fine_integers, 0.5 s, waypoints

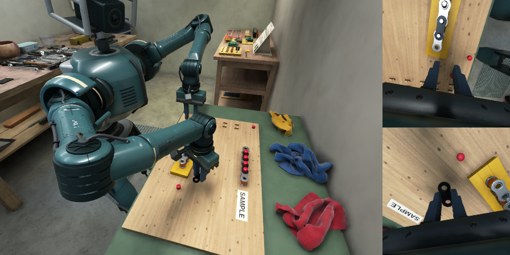R 420 -183 928, 0 0 -100, -82 57 0, 20. L 327 60 994, 1 0 -100, -99 10 -1, 27. Base. Camera 492 -609 1444, -19 78 -59, 97 24 1
41977,-18282,92808,-14619,27798,-65,1996,32745,6027,99386,-21025,23296,-99,2695,0,0,0

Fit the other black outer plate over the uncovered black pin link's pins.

36237,-9605,95262,-18412,25451,-13,0,29612,14859,94185,-21024,23281,-8,2695,-15,-5,0
